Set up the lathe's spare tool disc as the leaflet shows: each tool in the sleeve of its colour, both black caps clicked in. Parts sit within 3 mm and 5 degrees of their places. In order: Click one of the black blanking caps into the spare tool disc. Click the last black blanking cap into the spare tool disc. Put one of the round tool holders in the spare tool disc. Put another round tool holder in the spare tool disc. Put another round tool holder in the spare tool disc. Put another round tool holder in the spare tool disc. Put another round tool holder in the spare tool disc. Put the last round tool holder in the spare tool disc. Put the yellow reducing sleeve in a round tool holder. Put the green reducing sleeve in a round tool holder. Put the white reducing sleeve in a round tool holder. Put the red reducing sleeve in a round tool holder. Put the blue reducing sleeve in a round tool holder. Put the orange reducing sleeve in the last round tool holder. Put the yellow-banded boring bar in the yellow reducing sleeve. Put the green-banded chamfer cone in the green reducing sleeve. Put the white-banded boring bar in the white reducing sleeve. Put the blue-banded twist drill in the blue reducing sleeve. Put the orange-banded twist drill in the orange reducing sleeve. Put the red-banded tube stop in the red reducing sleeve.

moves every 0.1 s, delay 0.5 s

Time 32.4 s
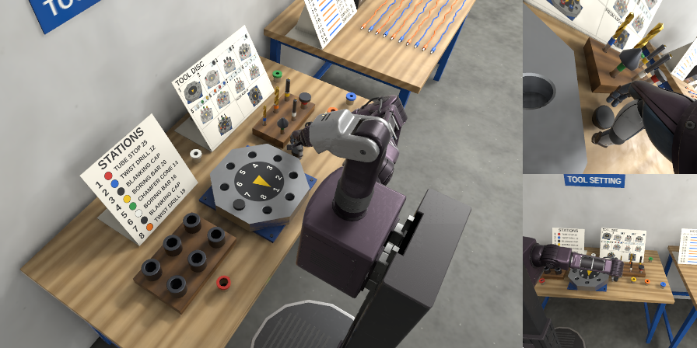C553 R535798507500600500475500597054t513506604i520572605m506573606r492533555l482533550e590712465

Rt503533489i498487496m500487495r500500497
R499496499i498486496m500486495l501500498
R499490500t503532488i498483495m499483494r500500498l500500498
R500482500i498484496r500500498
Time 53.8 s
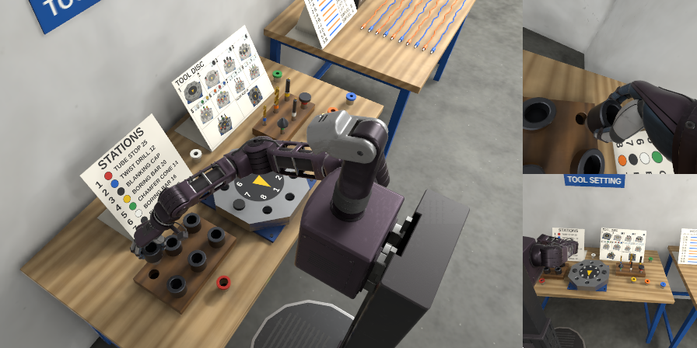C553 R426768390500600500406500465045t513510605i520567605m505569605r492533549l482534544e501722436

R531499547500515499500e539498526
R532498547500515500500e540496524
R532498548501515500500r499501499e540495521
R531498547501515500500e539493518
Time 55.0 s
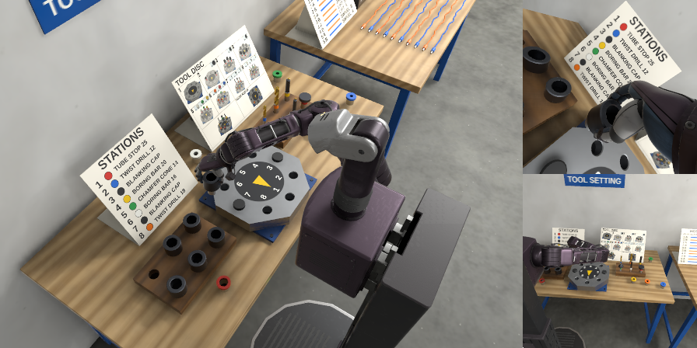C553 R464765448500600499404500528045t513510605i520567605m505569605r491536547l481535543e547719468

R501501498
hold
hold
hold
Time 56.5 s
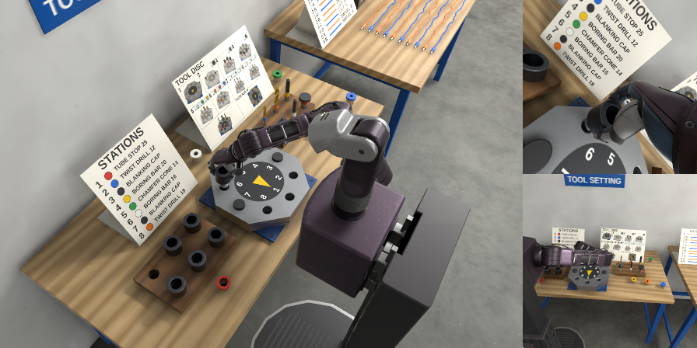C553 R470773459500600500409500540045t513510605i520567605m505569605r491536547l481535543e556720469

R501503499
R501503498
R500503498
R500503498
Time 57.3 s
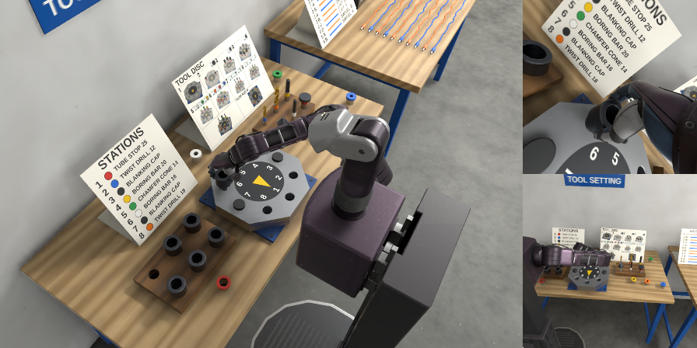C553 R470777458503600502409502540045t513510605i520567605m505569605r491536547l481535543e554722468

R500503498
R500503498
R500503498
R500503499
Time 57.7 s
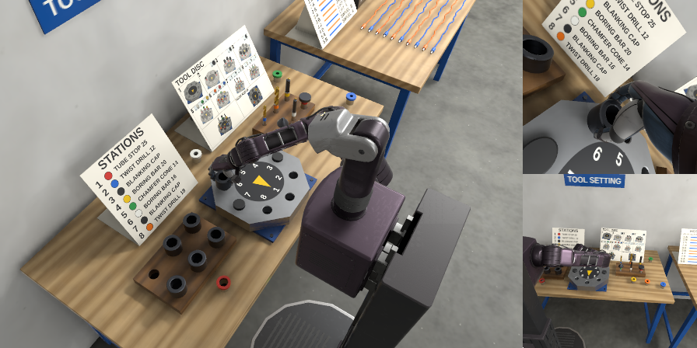C553 R470780458503600502409502540045t513510605i520567605m505569605r491536547l481535543e554724467

R501503499
R501503498
R500503498
R500505498
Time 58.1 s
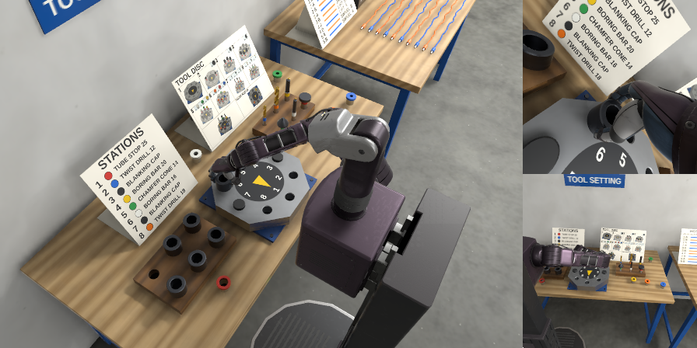C553 R470782458503600502409502540045t513510605i520567605m505569605r491536547l481535543e554725466

R501506498
R500498499
hold
hold
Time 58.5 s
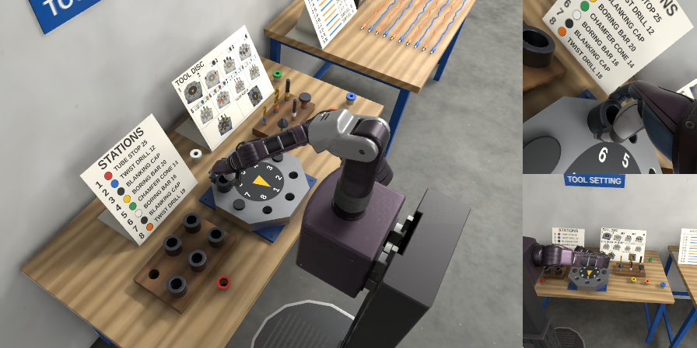C553 R470784458503600502409502540045t512510605i520567605m505569605r491536547l481535543e554726466

Rt502536490
hold
hold
R501499499t501527494i499487498m501487497
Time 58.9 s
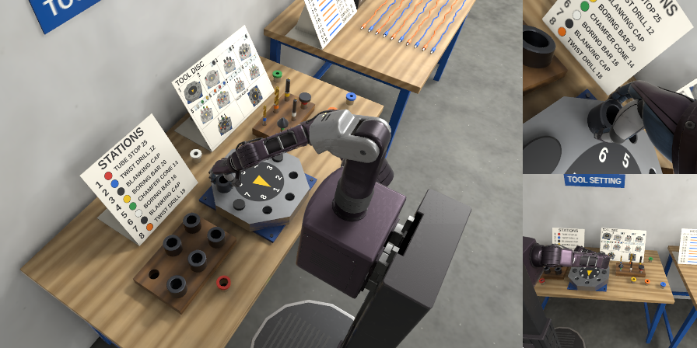C553 R470784458503600502409502540045t512510605i520567605m505568605r491536547l481535543e554726466

R501497499t500510499i500495500m500495499
R501493499t500499500i500501500m500501500
R500488498t500497500i500503500m499503500
R500477498t500495500i499505500m500505500
R500470497500499500500t500485499i500516500m500516500r500499503l500499503
R496472492499496501500t500488499i500512500m501512500
R490478484499493501500t500493500m500506500r500498506l501498505
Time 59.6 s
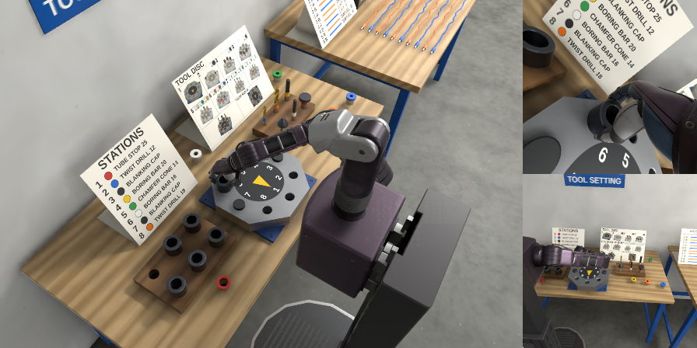C553 R470784458503600502409502540046t512509605i520567605m505569605r491536547l481535543e554726466

R483485473499490501500t501500500l501499502
R477491464499489501500m500499500r500500503
R473496458499487501500t500502500r500500502l500500501e469504492
R472499455499486501500l500499502
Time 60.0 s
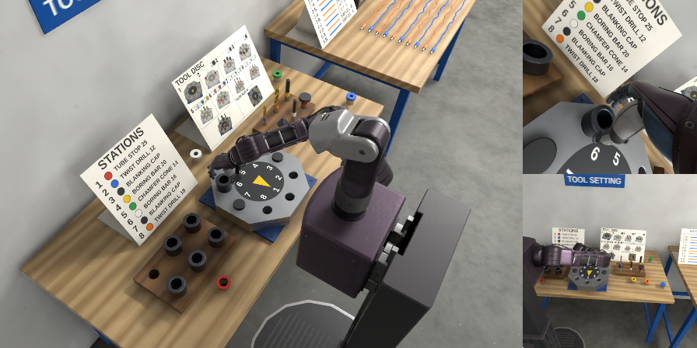C553 R470776458503600502408502540060t512502605i520575606m505576606r491536547l481535543e554723467

R472503455500486500500r500500502
R473507456500487500500l500500501
R478513463500488500500l501500501
R484518472500490501500
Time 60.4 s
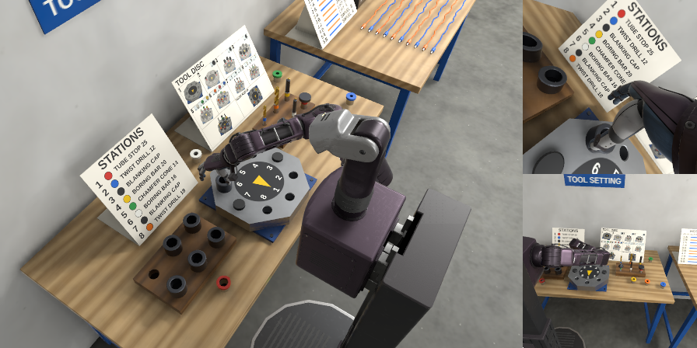C553 R463769448501600501404501528073t513496604i520582605m505582606r491534553l482533547e548722467

R491520483500492501500l500500501
R496519492500495500500
R499512497500497500500
R500505498
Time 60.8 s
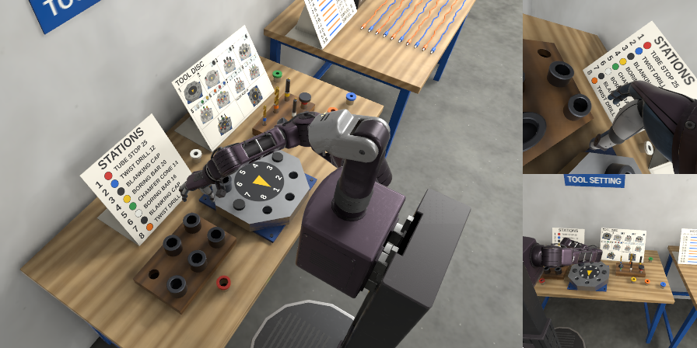C553 R452770430501600500400501509072t513497604i520582605m505582606r491534555l482532549e534725461

R500501499
hold
hold
hold
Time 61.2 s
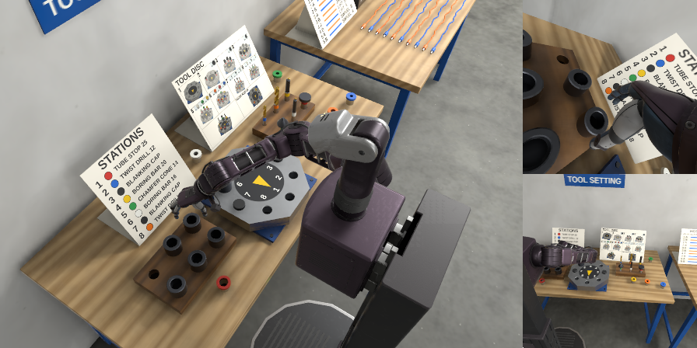C553 R447778423501600500400501498072t513497604i520582605m505582606r491534555l482532550e529729457

hold
R500500499
hold
hold
R501500499
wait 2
R500505499
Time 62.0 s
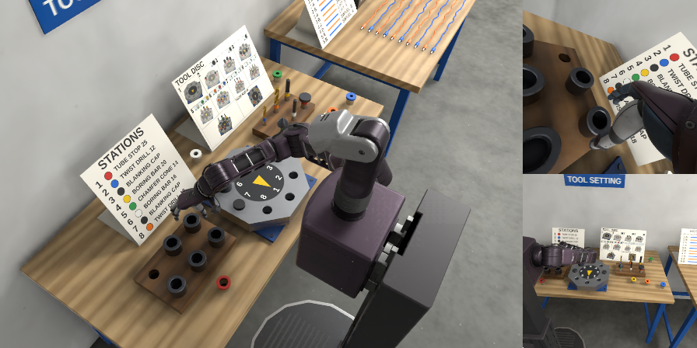C553 R447780423500600500400500497072t513497604i520582605m505582606r491534555l482532550e529730456

R500511500
R500518499
R500520499
R500518499
R501513499
R500506499
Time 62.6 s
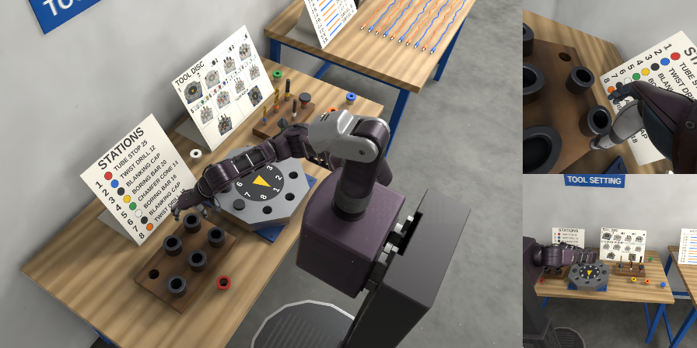C553 R447781423500600500400500497072t513497604i520582605m505582606r491534555l482532550e529730456

R500502499
hold
hold
hold
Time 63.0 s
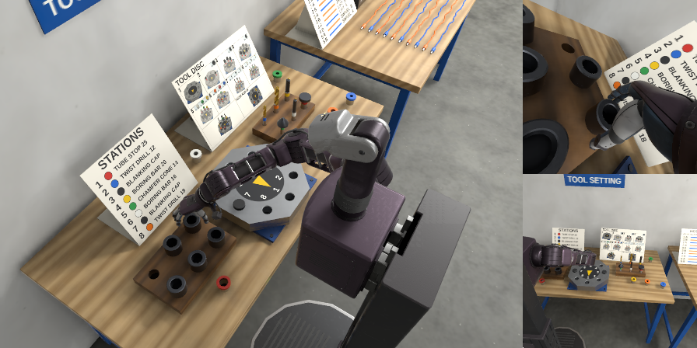C553 R447789423501600500400501497072t513497604i520582605m505582606r491534555l482532550e530733454

Rt500512500i500488500m500489499
hold
Rt500512500i500489500m500489500
Rt500511500i500488500m500488500
Rt500503500i500499500m500497500
Rt501513499i499495500m500495499r500500499l501501499
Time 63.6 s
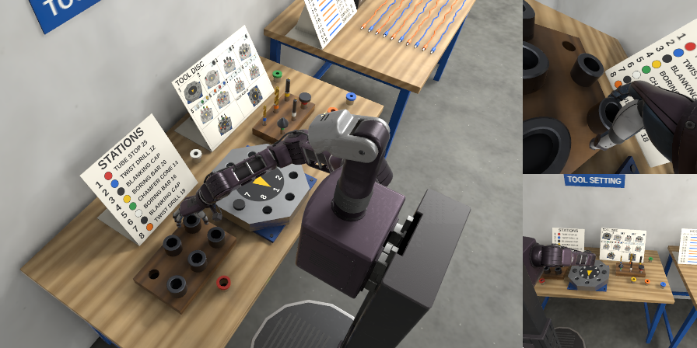C553 R447790423500600500400500496072t513497604i520582605m505582606r491534555l482532550e530734453

Rt502527495i499490499m500491498r500500497l501501498
Rt503535490i498483497m500485496
R500495499m500484496l501500498
R500487499t504535489i498480496m500482495r500500498l500500498e499492505
R499477499t503534490r500500498e498488508
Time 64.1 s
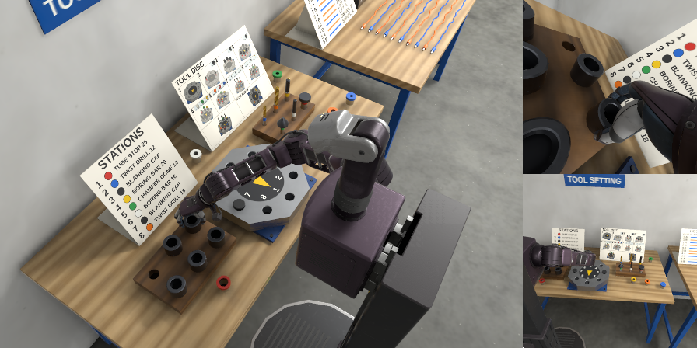C553 R447790423500600500400500497048t512508605i520569606m505569606r491534555l482532550e530734453

R499469498r500500498l500500498e498486509
R501463499500502500500r500500498e498486509
R501461501500504500500e499485509
R505460507500507500500t503535489r500501498l500501498e503484511
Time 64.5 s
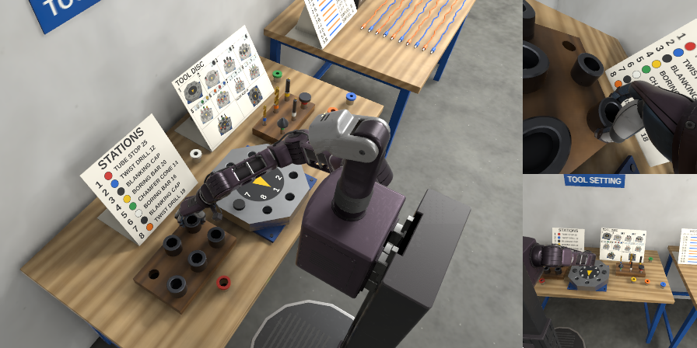C553 R447790423501600500400501496046t512512604i520570605m505570605r491534553l482533548e530734454

R511460516500509500500e511483515
R519463528500511500500e520482519
R526470537500512500500r500501498l500501499e529482521
R529479544500512500500e536484520
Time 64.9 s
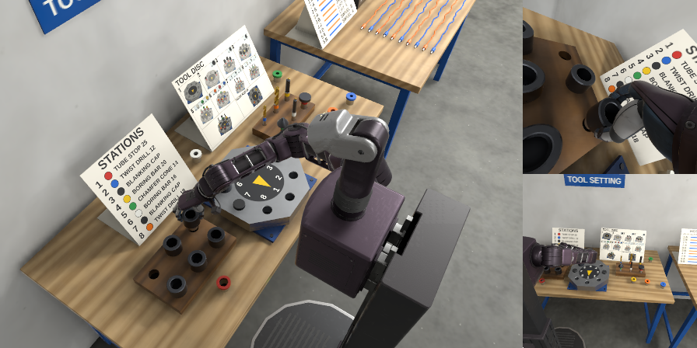C553 R447779423500600500400500497045t513511605i520569605m505569605r492534550l482533546e529729457

R530487546500512500500e538486516
R531492548500513500500e541486514
R532496547500513500500e541486511
R532497547501512500500e539487508
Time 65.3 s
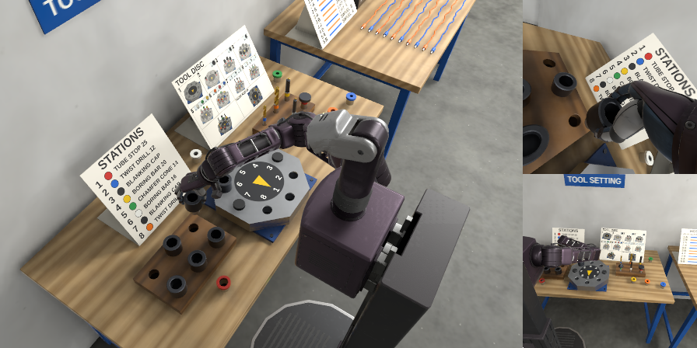C553 R451764430500600500400500509045t513511605i520569605m505570605r492535549l482534544e533723462

R532498547501512500500e537486506
R531497547500512500500e535486504
R531497547500513500500e533486502
R531500547501513499500e530488500
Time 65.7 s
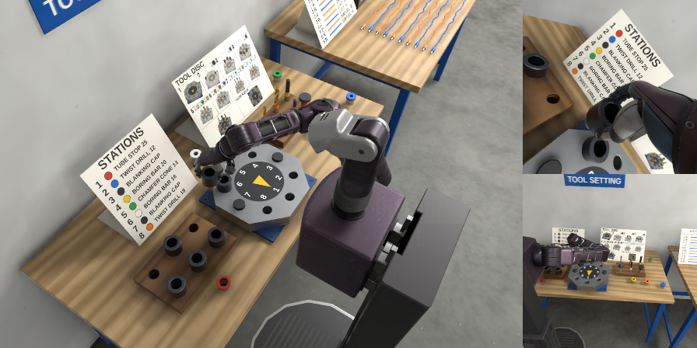C553 R464759449500600499404500527045t513511605i520569605m505570605r492535547l482535543e549717469

R532505547501513499500e526489499
R528512542501512500500e521494498
R522520532500510500500e513499498
R515524520500508500500e505504498
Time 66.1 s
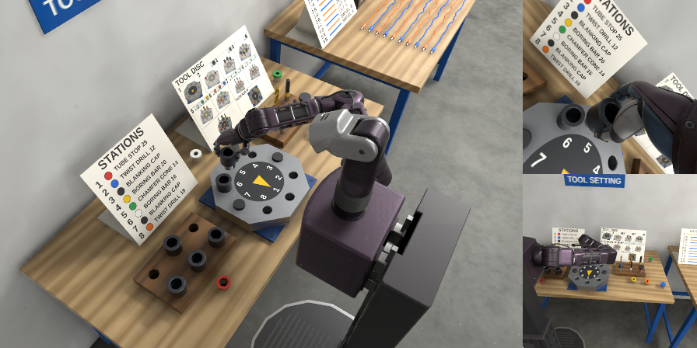C553 R477759469500600500410500543045t513511605i520569605m505570605r492535547l482535543e565712472

R507522509501506500500e501507498
R503516502501504500500e498506499
R500507499
R500500499
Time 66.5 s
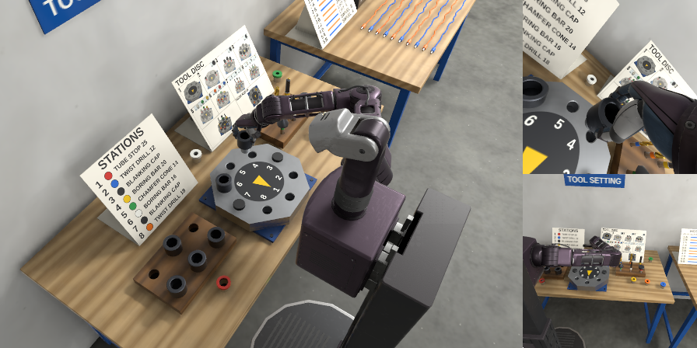C553 R489762489500600500419500559045t512511605i520569605m505570605r492535547l482535543e575708471

hold
R501497498
hold
hold
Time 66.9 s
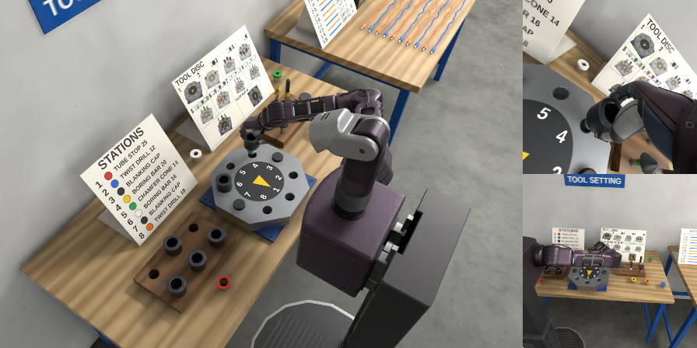C553 R493772494500600500425500566045t512511605i520569605m505569605r492535547l482535543e576710471

hold
hold
R500496498
hold
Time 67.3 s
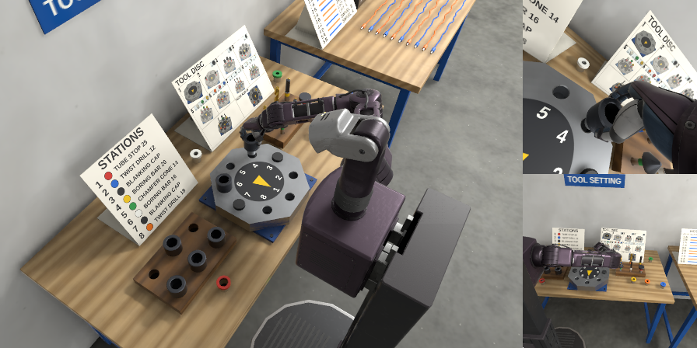C553 R493773495500600500425500566045t512511605i520569605m505570605r492535547l482535543e575711471

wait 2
R501497498
R502500497
R502502497
R502503497
R501502498
R501503498t504535489r500501500
R500503498
R500503498
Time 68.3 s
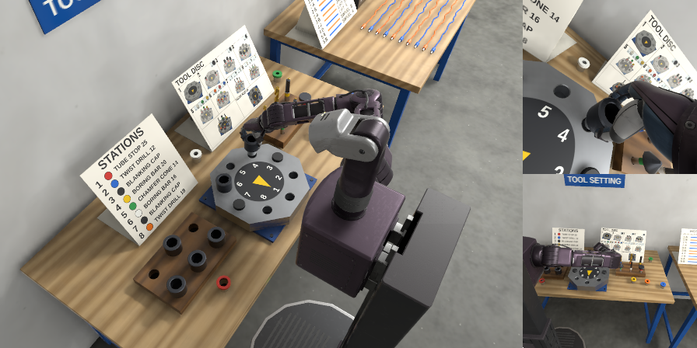C553 R494774494500600500425500566045t512511605i520569605m505570605r492535547l482535543e576711470

R500503498
R501503498
R501503498
R501503498
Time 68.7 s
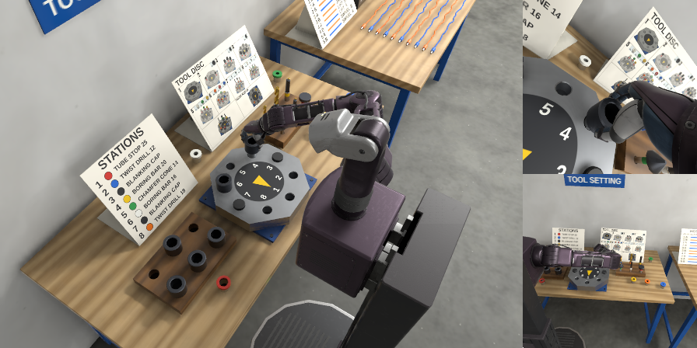C553 R494776494500600500425500566045t513511605i520569605m505569605r492536547l482535543e576712470

R501503498
R501503498
R501503498
R500503498
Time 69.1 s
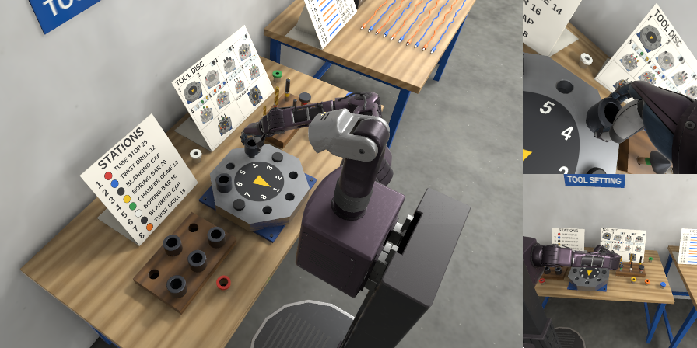C553 R494779494500600500425500566045t513511605i520569605m505570605r492536547l482535543e575713470

R500503498
R501503498
R501503498
R501503498
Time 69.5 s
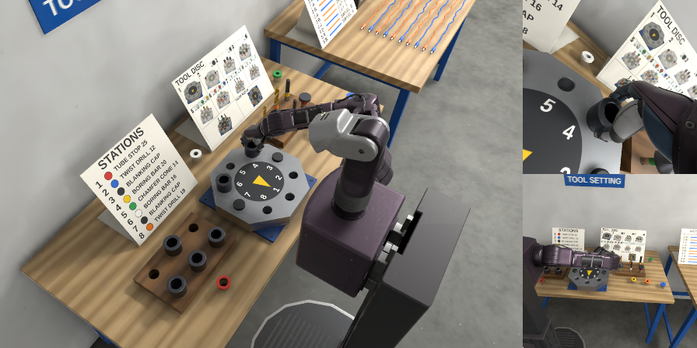C553 R494781494500600500425500566045t513511605i520570605m505570605r492536547l482535543e575714470

R501503498
R501505498
R501506498
R500498499500500500500
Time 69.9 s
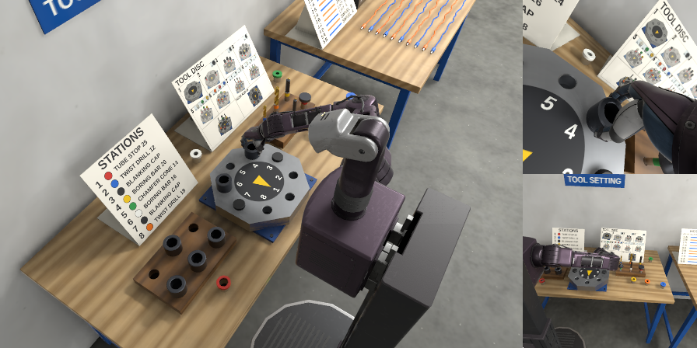C553 R494784494500600500425500566045t513512605i520570605m505570605r492536547l482535543e574715469

hold
hold
R501498498
hold
